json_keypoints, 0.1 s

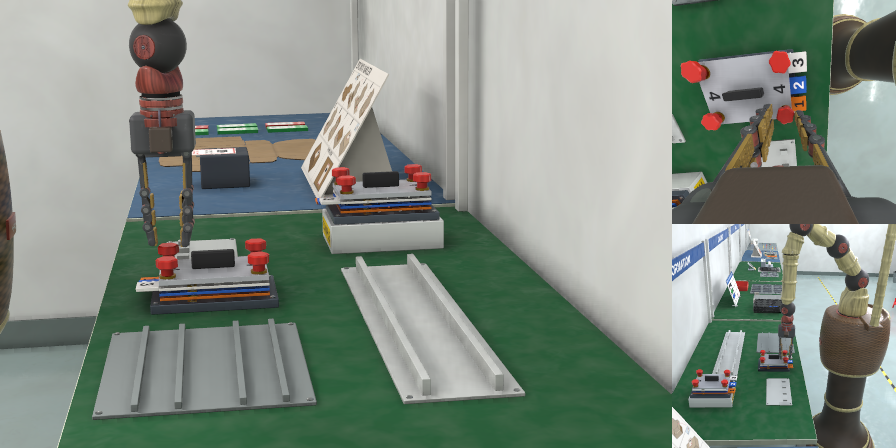R 415 98 898, 0 1 -100, -100 7 0, 36. Base. Camera 469 -1563 1277, 12 97 -22, 99 -12 -2
{"arm": {"points": [415.1, 97.3, 1017.9, 443.1, 96.3, 897.9, 387.4, 100.0, 897.9]}, "base": [0.0, 0.0, 0.000]}

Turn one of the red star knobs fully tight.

{"arm": {"points": [415.3, 91.5, 1022.4, 443.1, 91.2, 902.3, 387.4, 92.9, 902.4]}, "base": [0.1, 0.0, 0.000]}
